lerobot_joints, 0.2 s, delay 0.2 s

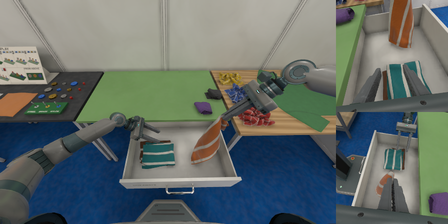R joints 98 71 -99 121 117 -62 -48, 480 -252 1050, -1 58 -82, 100 2 0, 3. L joints 37 41 -59 102 86 -54 -50, 531 64 799, 2 -74 -67, -100 -2 0, 58. Torso joints 745. Base. Head 0 48. Camera 134 -1 1468, 67 0 -75, 0 -100 0
{"right_j1.pos": 97.7, "right_j2.pos": 71.4, "right_j3.pos": -98.7, "right_j4.pos": 121.2, "right_j5.pos": 116.9, "right_j6.pos": -62.0, "right_j7.pos": -48.4, "right_grip.pos": 3, "left_j1.pos": 36.8, "left_j2.pos": 40.8, "left_j3.pos": -58.6, "left_j4.pos": 102.1, "left_j5.pos": 86.1, "left_j6.pos": -54.1, "left_j7.pos": -50.4, "left_grip.pos": 46, "t1.pos": 744.6, "forward.pos": 0.0, "left.pos": 0.0, "turn_left.pos": 0.0, "pan.pos": 0.1, "tilt.pos": 48.0}

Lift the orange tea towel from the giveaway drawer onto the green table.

{"right_j1.pos": 101.5, "right_j2.pos": 66.6, "right_j3.pos": -96.1, "right_j4.pos": 119.2, "right_j5.pos": 119.8, "right_j6.pos": -68.1, "right_j7.pos": -51.4, "right_grip.pos": 0, "left_j1.pos": 36.8, "left_j2.pos": 40.9, "left_j3.pos": -58.5, "left_j4.pos": 102.1, "left_j5.pos": 86.2, "left_j6.pos": -54.1, "left_j7.pos": -50.4, "left_grip.pos": 46, "t1.pos": 744.1, "forward.pos": -0.1, "left.pos": -0.1, "turn_left.pos": 0.0, "pan.pos": 0.1, "tilt.pos": 48.0}
